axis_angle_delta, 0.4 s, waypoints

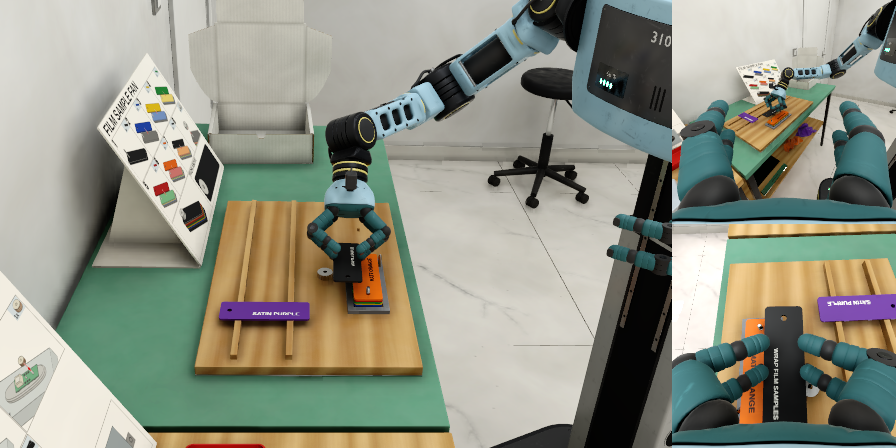R 534 -126 78, 31 62 -72, 90 -44 1, 24, tips 19 -20 110, 19 20 109, -19 24 111, -19 -24 111. L 354 279 315, 23 -97 -7, -97 -22 -7, 112, tips 19 66 131, 19 -66 131, -19 -66 131, -19 66 131. Base. Camera 1024 788 719, -40 -78 -48, -90 44 3

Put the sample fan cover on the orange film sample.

right position: -0.2 0.2 0.0; rotation: 0.05 0.18 0.98 2.3; gripper: 2.4; thumb: 0.0 0.0 0.0; index: 0.0 0.0 0.0; middle: 0.0 -1.9 -1.4; ring: 0.0 1.9 -1.4
left position: 0.0 0.0 0.0; rotation: -0.58 -0.81 -0.05 0.1
base: 0.0 0.0 0.0
